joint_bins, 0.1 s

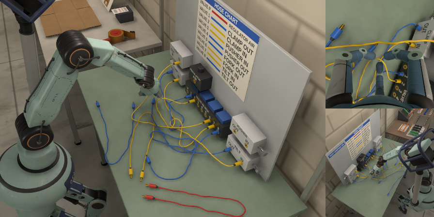R joints -29 21 108 47 29 -29, 411 362 84, 10 54 -83, 93 24 27, 21, tips 0 -19 132, 16 9 132, -16 9 132. Torso joints 221. Base. Camera 447 -811 1105, 1 72 -70, 100 -2 0

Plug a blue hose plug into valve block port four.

129 133 131 145 125 109 41 128 130 128 127 127 128 129 128 128 128 128 128 128
